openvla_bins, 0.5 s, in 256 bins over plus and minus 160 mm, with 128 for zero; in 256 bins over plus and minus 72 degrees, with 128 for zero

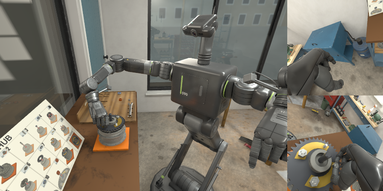R -210 160 820, 0 91 42, 58 35 -74, 4, tips 14 32 107, 19 60 109, 7 44 66, -10 40 58, -21 40 53. L 291 157 404, 0 90 43, 74 -29 61, 33, tips 15 -14 124, 15 -80 125, 6 -43 74, -10 -40 66, -21 -39 60. Base. Camera 617, 0 -90 -43

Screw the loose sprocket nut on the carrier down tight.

128 128 128 128 135 132 0 128 128 128 128 128 128 128 129 126 128 129 127 128 129 127 128 128 128 128 128 128 87 128 128 128 128 128 128 128 128 128 128 128 128 128 128 128 128 128 128
